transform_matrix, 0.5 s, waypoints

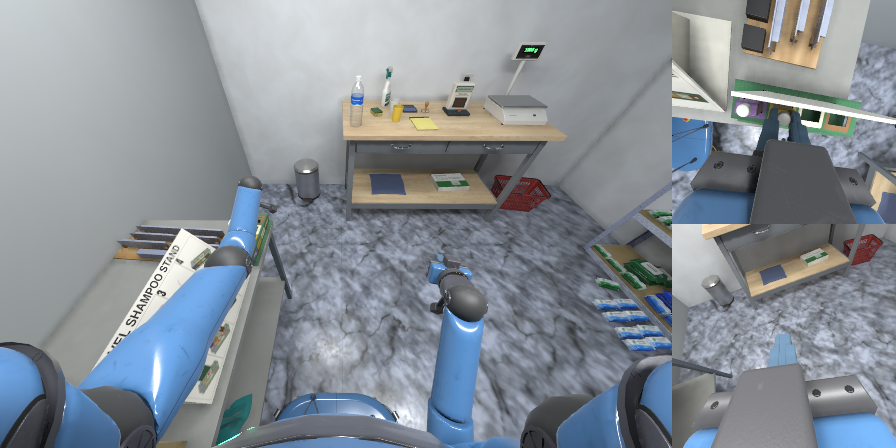R 495 -305 1030, 83 -18 -53, -21 -98 0, 0. L 706 374 926, 0 35 -94, 100 -3 -1, 18. Base. Camera 110 1 1601, 68 1 -74, 1 -100 0
right matrix: 0.514 -0.212 0.831 0.495 -0.114 -0.977 -0.179 -0.305 0.850 -0.002 -0.527 1.030; gripper: 0.000
left matrix: 0.029 1.000 0.005 0.706 0.935 -0.029 0.353 0.374 0.353 -0.006 -0.936 0.926; gripper: 0.018
base: 0.000 0.000 0.000

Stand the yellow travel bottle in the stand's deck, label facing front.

right matrix: 0.514 -0.212 0.831 0.495 -0.114 -0.977 -0.179 -0.305 0.850 -0.003 -0.527 1.030
left matrix: 0.029 1.000 0.006 0.707 0.935 -0.029 0.353 0.373 0.353 -0.005 -0.936 0.906; gripper: 0.014
